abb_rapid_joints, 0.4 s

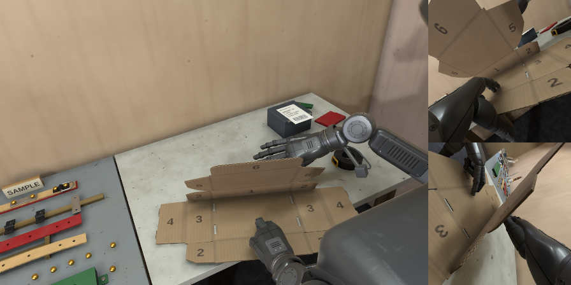R joints 25 32 -22 102 63 -60 -65, 512 -155 72, 52 7 -85, 15 97 18, 27, tips 51 105 75, 26 141 100, 4 153 102, -17 145 97, -40 122 85. L joints -5 11 -49 117 -41 -58 54, 358 -5 -7, 42 -12 -90, -90 8 -43, 96, tips 15 12 123, 23 -106 124, 6 -101 125, -10 -40 67, -21 -39 59. Torso joints 310. Base. Camera -41 252 658, 77 -27 -58, -40 -91 -10
T_ROB_R: MoveAbsJ [24.6,32.2,-22.1,102.1,63.4,-59.7,-64.8], vmax, fine, tool0;
T_ROB_R: g_MoveTo 26.9;
T_ROB_R: Set_thumb [51.4,105.0,75.2];
T_ROB_R: Set_index [26.2,140.8,100.4];
T_ROB_R: Set_middle [4.2,153.1,102.1];
T_ROB_R: Set_ring [-17.4,144.7,97.0];
T_ROB_R: Set_little [-40.2,122.4,84.8];
T_ROB_L: MoveAbsJ [-4.6,11.3,-49.0,116.8,-41.1,-57.7,53.9], vmax, fine, tool0;
T_ROB_L: g_MoveTo 96.0;
T_ROB_L: Set_thumb [15.1,12.3,123.0];
T_ROB_L: Set_index [23.4,-105.5,124.0];
T_ROB_L: Set_middle [6.2,-101.1,125.1];
T_ROB_L: Set_ring [-9.8,-40.0,66.7];
T_ROB_L: Set_little [-20.9,-39.4,59.4];
Set_torso [310.4];
Set_base [0.0,0.0,0.0];

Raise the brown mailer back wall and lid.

T_ROB_R: MoveAbsJ [22.8,33.1,-21.9,104.0,63.6,-59.4,-64.8], vmax, fine, tool0;
T_ROB_R: g_MoveTo 29.3;
T_ROB_R: Set_thumb [59.4,103.0,73.2];
T_ROB_R: Set_index [27.2,143.4,96.8];
T_ROB_R: Set_middle [4.2,153.8,101.4];
T_ROB_R: Set_ring [-17.3,144.8,96.9];
T_ROB_R: Set_little [-40.3,122.4,84.8];
T_ROB_L: MoveAbsJ [-4.0,11.2,-48.4,115.6,-37.2,-59.2,52.7], vmax, fine, tool0;
T_ROB_L: g_MoveTo 85.6;
T_ROB_L: Set_thumb [15.1,12.0,123.1];
T_ROB_L: Set_index [24.2,-105.8,124.2];
T_ROB_L: Set_middle [5.2,-85.4,128.8];
T_ROB_L: Set_ring [-9.9,-39.9,66.7];
T_ROB_L: Set_little [-20.6,-39.4,59.3];
Set_base [0.0,-0.1,0.0];
